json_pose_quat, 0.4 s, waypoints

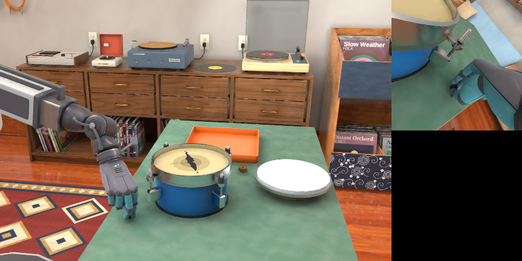R 510 -399 17, 0 1 -100, 31 -95 -1, 8, tips 15 37 122, 24 60 122, 6 59 123, -8 29 64, -17 31 57. Base. Camera 443 -1351 592, 24 91 -35, 97 -25 0
{"arm": {"position": [0.510, -0.399, 0.017], "rotation": [0.005, -0.987, -0.158, 0.002], "gripper": 0.008, "thumb": [0.015, 0.037, 0.122], "index": [0.024, 0.060, 0.122], "middle": [0.006, 0.059, 0.123], "ring": [-0.008, 0.029, 0.064], "little": [-0.017, 0.031, 0.057]}, "base": [0.000, 0.000, 0.000]}

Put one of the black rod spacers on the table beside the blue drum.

{"arm": {"position": [0.510, -0.398, 0.017], "gripper": 0.010, "thumb": [0.015, 0.036, 0.122], "index": [0.024, 0.061, 0.122], "middle": [0.006, 0.060, 0.123], "little": [-0.018, 0.031, 0.057]}}
